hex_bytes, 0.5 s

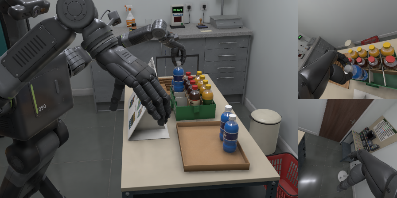R -32 272 523, 0 100 0, 92 0 -38, 96, tips 15 -12 123, 21 106 124, 4 106 125, -13 107 122, -28 104 102. L 135 478 1438, 1 100 1, -81 2 -59, 20, tips 15 -30 124, 24 -66 125, 6 -64 124, -10 -43 56, -22 -41 51. Base. Camera 731, -2 43 90, 100 4 0

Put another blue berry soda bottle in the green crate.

8008008008008008000008008008008008008008008008008008008008008008007FD815B64800800800F0C800800800800800800800800800800800800800800800800800800
